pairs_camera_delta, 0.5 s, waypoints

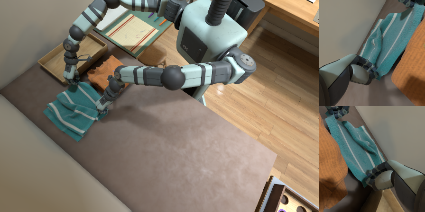R -464 -140 876, -7 39 92, -39 84 -38, 2, tips 14 36 102, 17 50 105, 3 49 105, -11 45 102. L -292 9 834, -8 38 92, 83 -49 28, 1, tips 14 -36 102, 18 -50 105, 4 -49 105, -10 -45 102. Base. Camera 1616, 7 -37 -93

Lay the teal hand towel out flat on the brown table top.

R: position x=+1 y=-7 z=-25 grip=-1 thumb thumb_x=+0 thumb_y=+12 thumb_z=-5 index index_x=+0 index_y=-10 index_z=-4 middle middle_x=+1 middle_y=-5 middle_z=-2 ring ring_x=+0 ring_y=+0 ring_z=+0 | L: position x=+0 y=-7 z=-24 grip=-1 thumb thumb_x=+0 thumb_y=-12 thumb_z=-5 index index_x=-1 index_y=+12 index_z=-4 middle middle_x=+0 middle_y=+4 middle_z=-1 ring ring_x=+0 ring_y=+1 ring_z=+0 | base forward=+0 left=+0 turn_left=+0.0
